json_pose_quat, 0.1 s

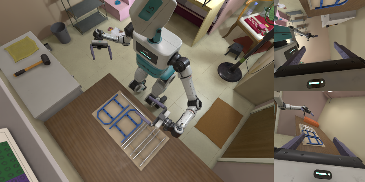R 342 -283 242, 51 86 -7, 82 -46 33, 128. L 420 237 277, 4 -100 -7, 100 3 1, 128. Base. Camera 685 411 1162, -31 -29 -91, -69 72 1
{"right": {"position": [0.342, -0.283, 0.242], "rotation": [0.233, -0.564, -0.465, -0.641], "gripper": 0.128}, "left": {"position": [0.420, 0.237, 0.277], "rotation": [0.492, 0.511, 0.525, -0.471], "gripper": 0.128}, "base": [0.000, 0.000, 0.000]}

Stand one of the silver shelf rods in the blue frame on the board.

{"right": {"position": [0.341, -0.284, 0.242], "rotation": [0.232, -0.565, -0.464, -0.641]}, "left": {"rotation": [0.491, 0.511, 0.525, -0.471]}, "base": [0.000, 0.000, 0.026]}
